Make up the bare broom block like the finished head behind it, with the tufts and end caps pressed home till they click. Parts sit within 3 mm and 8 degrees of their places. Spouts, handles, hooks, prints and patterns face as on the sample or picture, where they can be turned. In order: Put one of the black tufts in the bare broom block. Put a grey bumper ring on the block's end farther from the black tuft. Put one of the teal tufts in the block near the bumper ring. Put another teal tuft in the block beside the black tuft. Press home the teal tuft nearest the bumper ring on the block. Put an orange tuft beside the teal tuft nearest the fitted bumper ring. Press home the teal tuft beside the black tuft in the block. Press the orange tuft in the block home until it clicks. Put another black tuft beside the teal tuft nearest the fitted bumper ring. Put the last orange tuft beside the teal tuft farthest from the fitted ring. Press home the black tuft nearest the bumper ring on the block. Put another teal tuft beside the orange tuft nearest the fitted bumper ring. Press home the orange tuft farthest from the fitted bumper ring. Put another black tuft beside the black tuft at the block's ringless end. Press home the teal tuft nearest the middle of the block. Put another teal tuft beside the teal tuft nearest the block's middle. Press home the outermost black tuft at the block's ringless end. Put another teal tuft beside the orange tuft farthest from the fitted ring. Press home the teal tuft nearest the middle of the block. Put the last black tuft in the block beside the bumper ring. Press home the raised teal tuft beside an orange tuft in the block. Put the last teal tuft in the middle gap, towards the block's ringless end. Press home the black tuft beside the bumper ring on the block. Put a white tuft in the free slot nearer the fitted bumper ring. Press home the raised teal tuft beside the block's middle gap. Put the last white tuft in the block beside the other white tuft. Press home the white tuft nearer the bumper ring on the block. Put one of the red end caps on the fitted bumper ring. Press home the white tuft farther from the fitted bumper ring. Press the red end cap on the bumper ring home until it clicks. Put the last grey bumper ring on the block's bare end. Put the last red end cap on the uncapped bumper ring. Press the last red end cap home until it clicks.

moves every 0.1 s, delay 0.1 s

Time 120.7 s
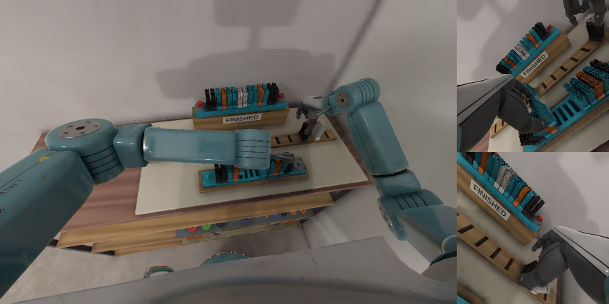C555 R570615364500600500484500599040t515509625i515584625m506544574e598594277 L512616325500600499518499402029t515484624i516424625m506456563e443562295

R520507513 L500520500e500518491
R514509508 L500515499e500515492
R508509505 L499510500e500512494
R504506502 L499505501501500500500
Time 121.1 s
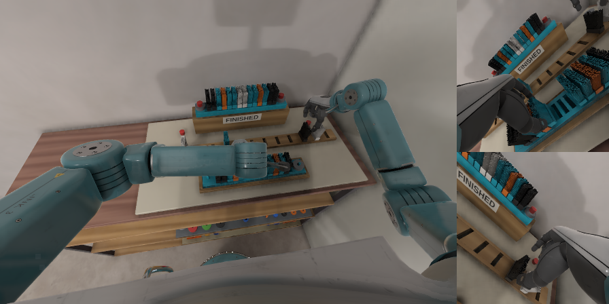C555 R578618369500600500484500599040t515509625i515584625m506544574e600592279 L512624325500600499518499402029t515484624i516424625m506456563e444571291

R501502501 L500502501t502484497i501515497m500499500
hold
hold
R499507500 L499502500t501488498i501511498
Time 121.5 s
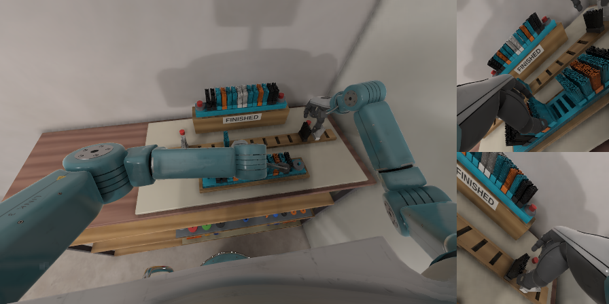C555 R579619369500600500484500599040t515509625i515584625m506544574e600592279 L512624325500600500517500402030t516484624i515425625m506455563e444573290

R499513500t500502500i500497500 Lt500496500i500504500
R500515500t500507500i500491500 Lt499500500i500499500
R500514500t500511500i500489500 Lt500501500
R500512500i500495500 L500500500t500501500i501498500
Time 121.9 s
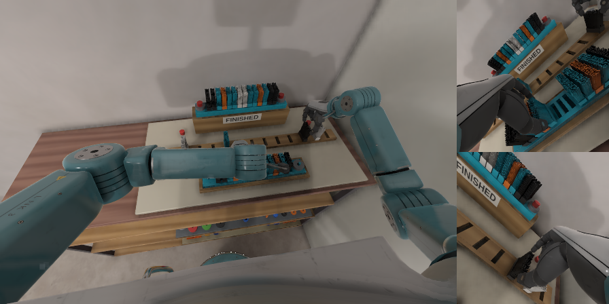C555 R579624369500600500484500599033t515513625i515578625m506544574e599593278 L512624325500600500517500402032t516486624i515424625m506455563e444573290

R500511500t501500500 L500497501t500502500i500498500
R500510500t501506499i501492499m500500498 L500490501t500505500i500493500m500501502
R500506500t501512498i501486498m500500497 L500484502m500501505
Rt501514498i502485498m500500497 L499483506t500503500m500500506
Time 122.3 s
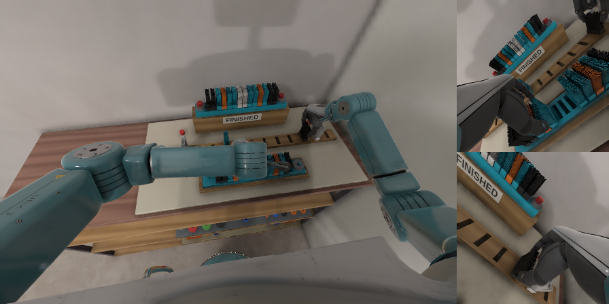C555 R579627369500600500484500599030t515515624i515575625m506544573e598594277 L512621325500600500518500402037t515489624i515419625m506455564e444572290

Rt501517497i502484497m500500497 L498486512m500500506
R500500500i502483497m500500497 L497493521m500500505
R500497500m500500497 L497500526t500499500m500501505
R500492500m500500497 L498506518
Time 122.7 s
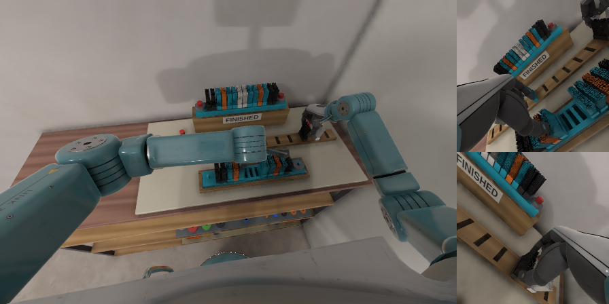C555 R579627369500600500484500599029t515516624i515575625m506544569e598594277 L511617331500600500518500402041t516491624i515416625m506456572e443569292

R500485500 L499511506
R500477500m500500497 L500513500
R500471501 L499514499
R500470501m500500497 L499515499
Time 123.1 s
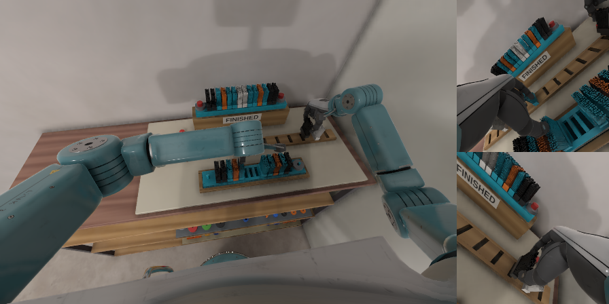C555 R579620369500600500484500599029t515516624i515575625m506544565e600592278 L511619335501600500517500402040t515491624i515416625m506457574e444570292

R500470501 L498513498
R500473501 L498504498e499498501
R500476501 L498495498t501499501
R501485501 L499493499t500500501
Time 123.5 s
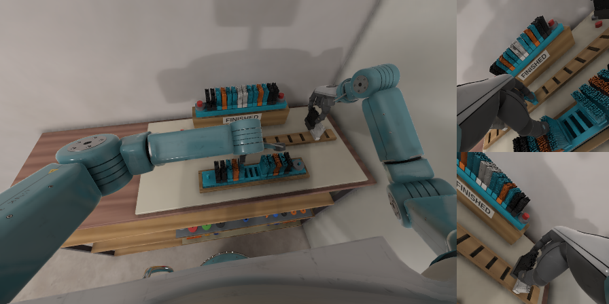C555 R579608369500600500484500599029t515516624i515575625m506544563e601589282 L511619335501600498518498402039t516490624i515416625m506456574e444569292

hold
hold
hold
hold
hold
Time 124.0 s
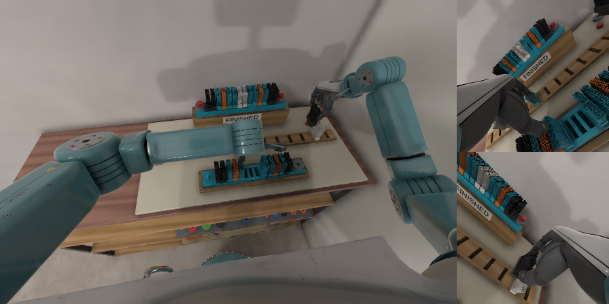C555 R579605369500600500484500599029t515516624i515575625m506544563e602587283 L511617334500600500518500402039t515490625i515416625m506456574e443568292

R496496493 L498497504
R491492486 L496494509
R484492473 L493493515
R477496461500499500500 L491495519
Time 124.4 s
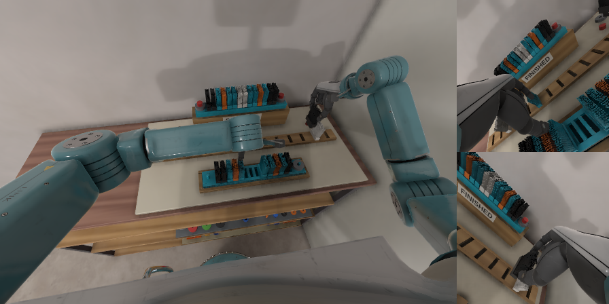C555 R576603365500600500485500599029t515516624i515575625m506544563e602588282 L510616337500600500517500402039t515490625i515416625m506456574e443567293

R474499455 L488497523500501500500
R473500454 L486498527
R473501454 L486502528
R474503456 L488505525
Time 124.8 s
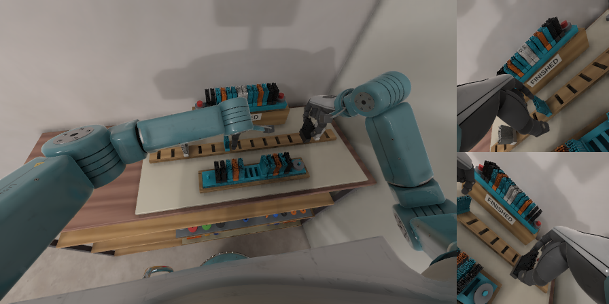C555 R565602346500600501484499599029t515516624i515575625m506544563e603593272 L504614347500600500517500401039t515490625i515416625m506456574e441565294

R479508464 L490507519500501500500
R486513475 L492508514e499498501
R493521487 L495508509
R497527496 L498506505
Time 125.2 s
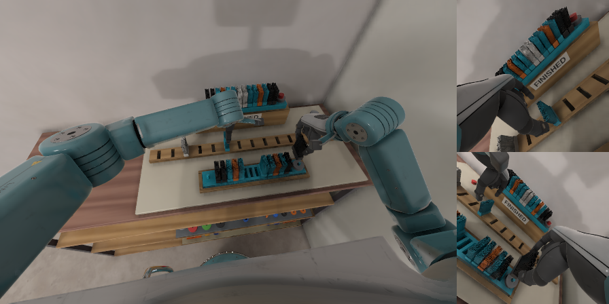C555 R558606332500600501484499599029t515516624i515575625m506544563e602597264 L500618355500600500516500401039t515490625i515416625m506456574e440564294

R500530500 L500504502
R500529500
R500525500 L500501500
R500520500 L500501500
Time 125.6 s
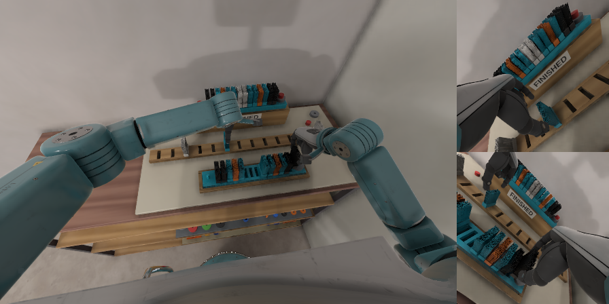C555 R557619332500600500484500599029t515516624i515575625m506544563e602600256 L500619356500600500516500401039t515490625i515416625m506456574e441565294

R500514500
R500510500 L500501500
R500505500
hold
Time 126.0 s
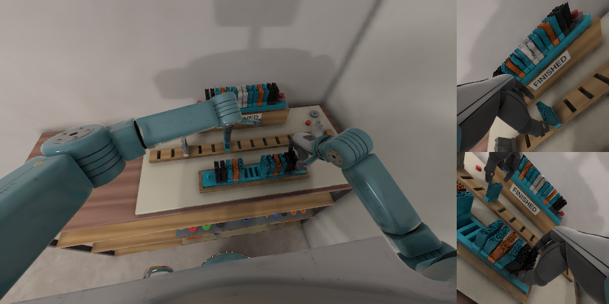C555 R557624332500600500484500599029t515516624i515575625m506544563e601601252 L500619356500600500516500401039t515490625i515416625m506456574e441565294

hold
Rt500508499i501492499m500501500 L500506500
R500501501t500501500i500500501m500501500 L500512500t500499499i500503500
Rt500499500i500501500m500499500 L500515500t500493499i500509500
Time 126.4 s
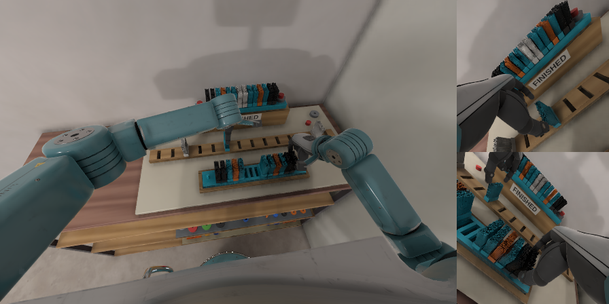C555 R557624332500600500484500599030t515515624i515575625m506544563e601601252 L500621356500600500516500401039t515490625i515416625m506456574e441565294

R500499500t500498500i500501500m500499500 L500513500t500489500i500511500
R500498500t500498500i500502499 L500512500t500496500i500504500
R500496500t500498500i500502500 L500511500t500492499i501507499m500500497
R500491500t500495500i500507500m500500504 L500510500t501486498i502513498
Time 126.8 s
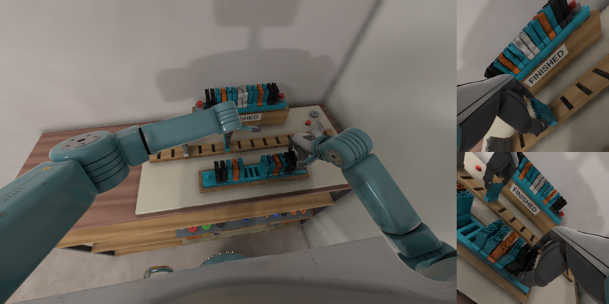C555 R557624332500600500484500599033t515513624i515578625m506544563e601601252 L500626356500600500516500401031t515485624i515423625m506456574e442568293

R500485501t500496500m500500506 L500506500t501486498i501514498m500500497
R499483507t500498500m500501507 Lt502484498i502515498m500500497
R498486515m500500506 Lm500500497
R497494523m500500505 L499503499i502515498m500500497
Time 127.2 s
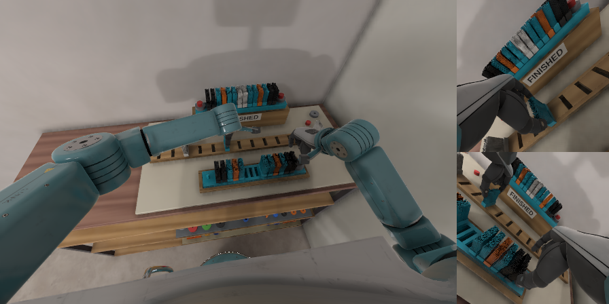C555 R557618334500600500484500599040t515509624i515584626m506544570e601600256 L500627357500600500516500401029t515484624i515424625m506456570e442569292

R496500526 L500501499m500500497
R497506518 L500495500
R499511507 L500488500m500500497
R500512500 L500478500e495488505
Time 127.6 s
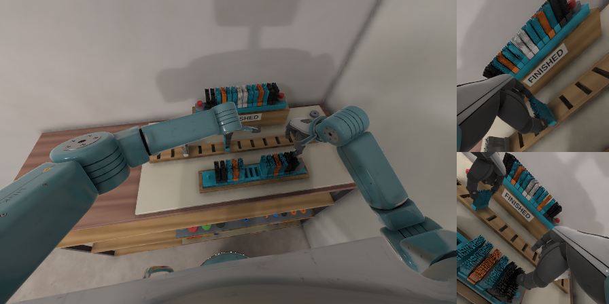C555 R556618342500600500484500599040t515509624i515584626m506544574e598600264 L500625356500600500516500401029t515484624i516424625m506456566e442568292

R500514498 L500471500e495484507
R500515499 L500469501m500499498
R500514499t501502501 L500470501
R501504498 L501472501
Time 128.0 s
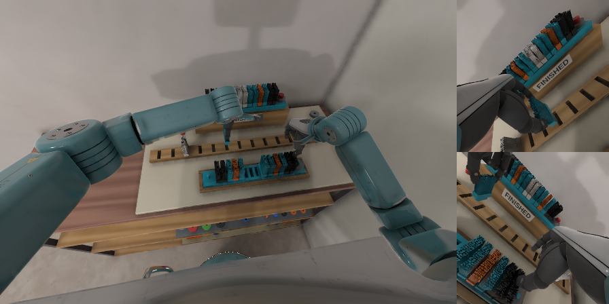C555 R556619343500600499484501599042t514507624i515584626m506544574e598600265 L500613356500600500516500401029t515484624i516424625m506456564e440563295

R501495498t501504501 L501476501
R500493499 L501485501
Rt500501500
R500499499t500499500 L500499500
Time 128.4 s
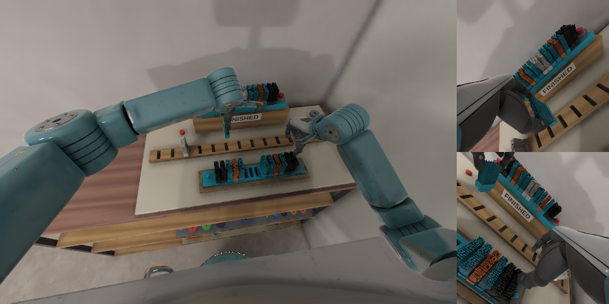C555 R556617342500600499484501599038t515511625i515584626m506544574e598599265 L500605356500600500516500401029t515484624i516424625m506455563e439558296

hold
hold
hold
R504497503 L505496491
R509494507 L511492481
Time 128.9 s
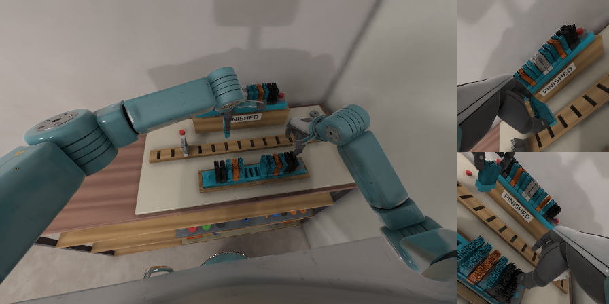C555 R556617342500600500484500599039t515510625i515584626m506544574e598599264 L500605356500600500516500401029t515484624i516424625m506455563e439558296

R515493512 L519493467e505500500
R521495517 L525496456e509496501
R526496521 L528499451e514494502
R529498523 L527502452499499500500e518500500
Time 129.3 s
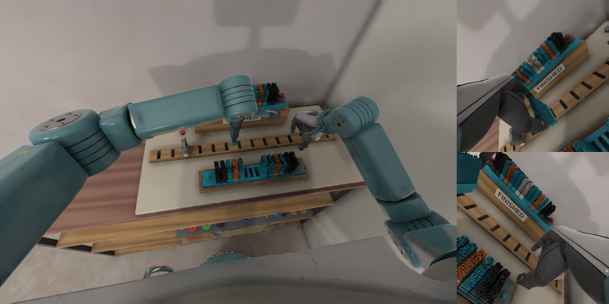C555 R562615347500600500484500599039t515510625i515584626m506544574e601597267 L507602343500600500516500401029t515484624i516424625m506455563e441558296

R530499523 L523508459e518507498
R530500524 L517514470
R530500524 L509521484
R529501524 L503527495
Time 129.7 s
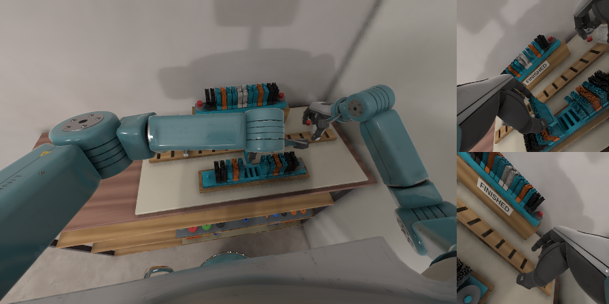C555 R574614357500600500483500599039t515510625i515584626m506544574e604593271 L517605326500600500517500401029t515484624i516424625m506455563e448560296

R528503523 L500530499
R526504521 L500530501
R522506517501501500500 L500525501
R517508513 L500519500e500516492
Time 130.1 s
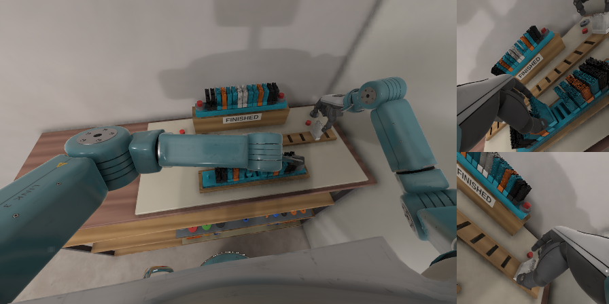C555 R586615367500600500483500599039t515510625i515584626m506544574e606588276 L518617324500600500517500401029t515484624i516424625m506455563e449566293

R511509508 L500514500e500514493
R506509505 L499512500
L499512500
R501503502
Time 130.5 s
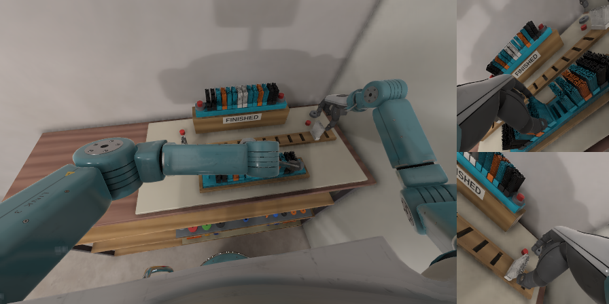C555 R592619371500600500484500599039t515510625i515584626m506544574e606588279 L518622325501600500517500401029t515484624i516424625m506455563e449570292

hold
hold
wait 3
R500501502
hold
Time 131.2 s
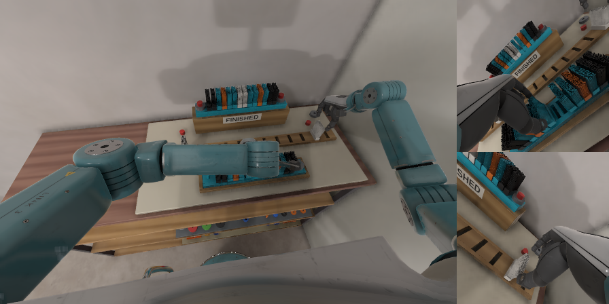C555 R592619371500600501484499599039t515510625i515584626m506544574e606588278 L519622325501600500517500401029t515484624i515425625m506455563e449570291

hold
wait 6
L498505499
L498499499
L498499500501500501500
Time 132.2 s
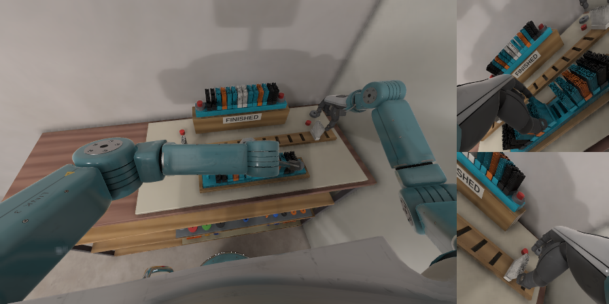C555 R592619371500600500484500599039t515510625i515584626m506544574e605588278 L518621325500600500517500401029t515484624i516424625m506455563e449570291

L498499500502500501500
L498501500
L499503501
L500504501
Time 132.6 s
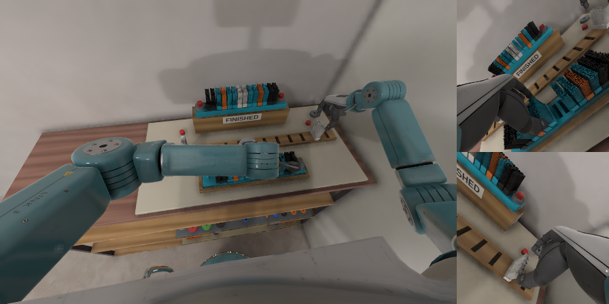C555 R592619371500600500484500599039t515510625i515584626m506544574e605588278 L517621324499600502517502401029t515484624i516424625m506455563e449570291

L500504500
L500503499
hold
hold
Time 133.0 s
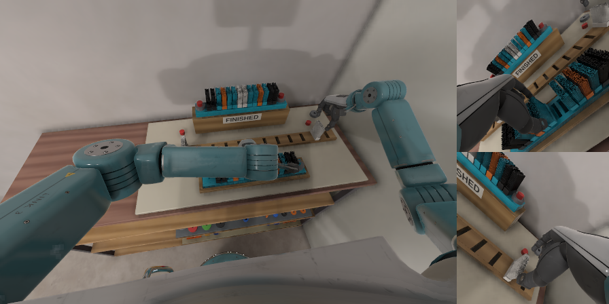C555 R592619371500600500484500599039t515510625i515584626m506544574e605588278 L517623324499600502517502401029t515484624i516424625m506455563e449571291

hold
L500502500
L500503500e500506497
L500503500e500509495
L500502500e500508495
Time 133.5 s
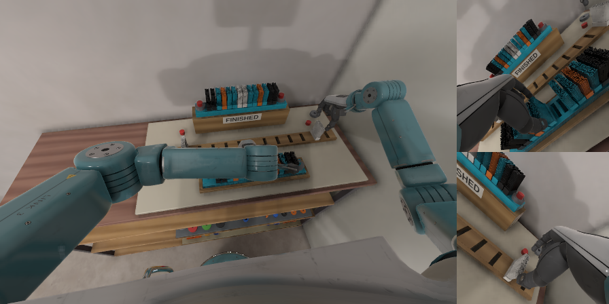C555 R592619371500600500484500599039t515510625i515584626m506544574e605588278 L517623324499600501517502401029t516484624i516424625m506455563e449572290

hold
L500501500
hold
hold
R500506500 Lt500492499i500508499
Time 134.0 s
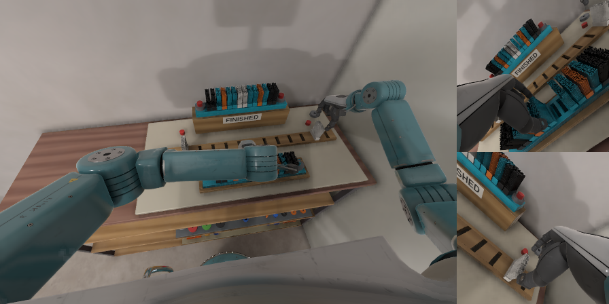C555 R592619371500600500484500599039t515510625i515584626m506544574e605588278 L517624325499600502517502401029t516484624i516424625m506455563e449574289

R500512500t500502500i500498500 L500502500t500501500i500501500
R500515500t500507500i500492500 Li500499500
R500514500t500502500i500496500 L500501500t500501500i500498500
R500513500t500505500i500496500 L500499500t500502500i500498500
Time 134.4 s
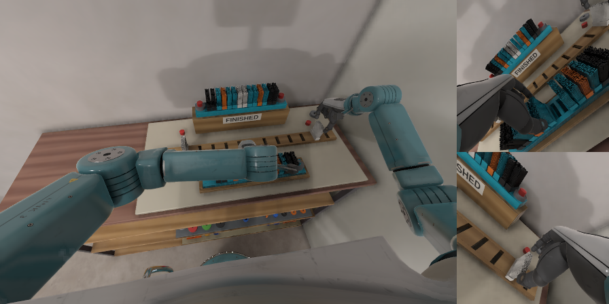C555 R592623371500600500484500599036t515512625i515581626m506544574e605589278 L517624325499600502517502401032t515486624i515423625m506455563e449574289

R500511500t501510499i501492499m500500497 L500497500t500503500i500498500
R500507500t501516498i501486498 L500491500t500505500i500494500m500501504
R500504500m500500497 L500485501i500495500m500502507
Rt501518497i501485497m500500497 L499484507m500502507
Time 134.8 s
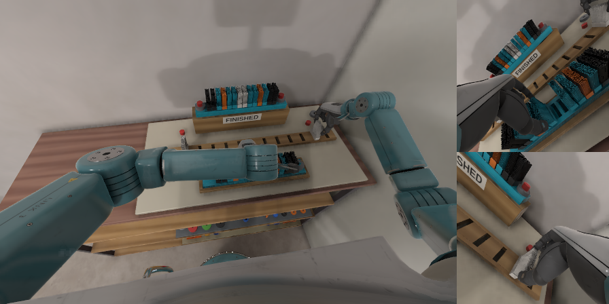C555 R592627371500600500484500599029t515516624i516576625m506544571e604590277 L517622325499600502517502401036t515488624i515419625m506456564e449574290

Rm500500497 L498487515m500500506
R500501501m500500497 L497494524500500500500m500499504
R500498501t501517497m500500497 L496500528m500499503
R500493501 L497506519
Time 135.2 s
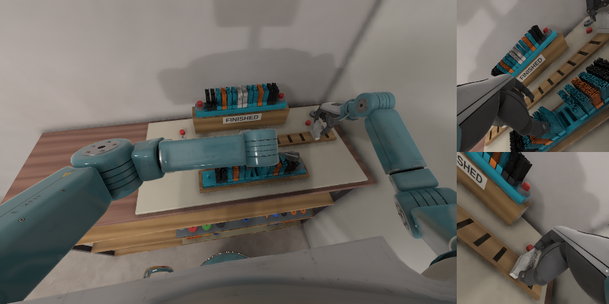C555 R592627371500600500484500599029t515516624i515575625m506544568e604590277 L517617330499600502517502401040t515491624i515416625m506457572e449570291

R500485501500500500500m500500497 L499510507
R500476500 L501512500
R500471500 L500514499
R500471501m500501498 L499515499
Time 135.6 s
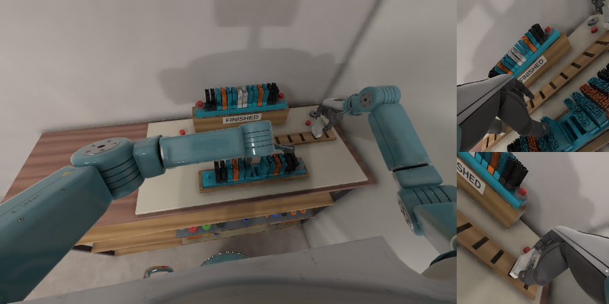C555 R592621372500600500484500599028t515516624i515576625m506544565e605588278 L516619336500600501516501401040t515491624i515416625m506456574e449571291

R501471501 L498513499t501499501e499503499
R501472501 L498504499e498499501
R500476501 L498495498e498497502
R500485501 L499493499t501499501
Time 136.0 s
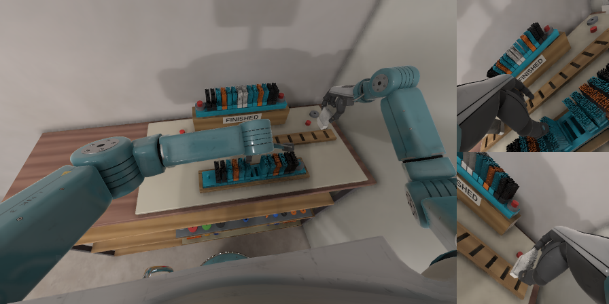C555 R592609371500600500484500599029t515516624i515576625m506545563e607584281 L516619336500600500516500401040t515491624i515416625m506456574e449570292

hold
hold
R500501500 Lt500500499
hold
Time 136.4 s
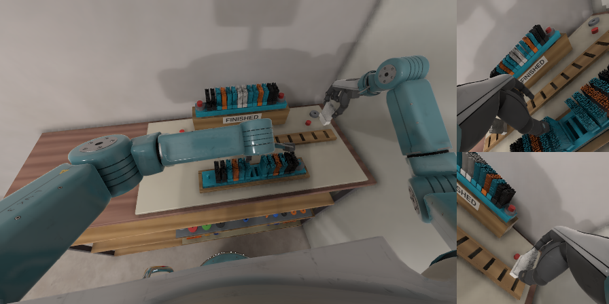C555 R592605371500600500484500599029t515516624i515576625m506545563e608583282 L516617335500600502517502401039t516490625i515416625m506456574e449569292

hold
hold
R500500499
hold
hold
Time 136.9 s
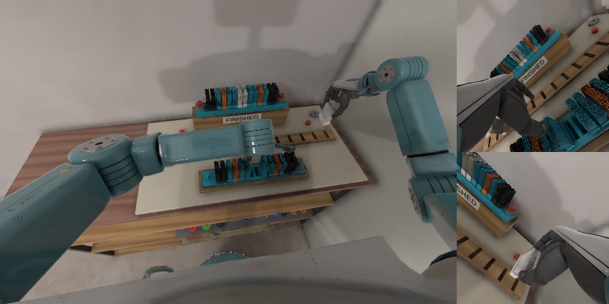C555 R592605371500600500484500599029t515516624i515576625m506545563e608583282 L516617335499600502516502401039t515490624i515416625m506456574e449569292

hold
R494496496 L493497502
R486492491 L485493504
R473492482 L478493506
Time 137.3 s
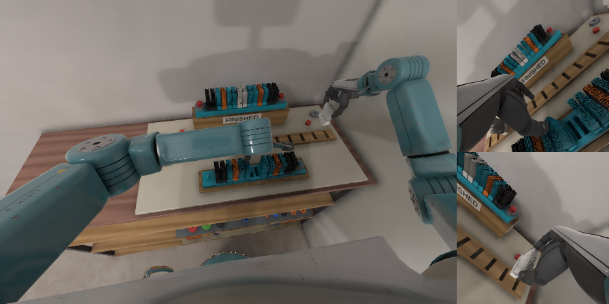C555 R590604370500600500484500599029t515516624i515576625m506545563e608583281 L514616336499600502517502401039t515490624i515416625m506456574e447569292

R462496474 L474495507
R457499470 L469497508
R456500470 L465498509e467496499
R455500470 L463499510e467495498
